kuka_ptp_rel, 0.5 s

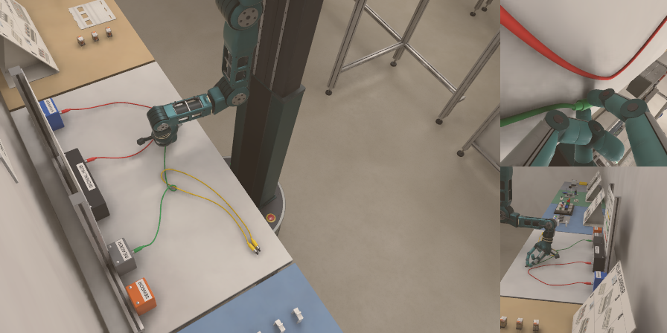R joints 15 -7 98 -8 -97 122, 231 -152 870, -56 -51 -65, -48 -44 76, 21, tips 0 30 106, 12 7 154, -11 6 154. Torso joints 811. Base. Camera 801 755 2256, -42 -35 -84, -75 65 10

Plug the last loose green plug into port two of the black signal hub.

PTP_REL {A1 0.02, A2 -0.33, A3 9.70, A4 -0.25, A5 -9.25, A6 -1.34}
GRIP(5.3)
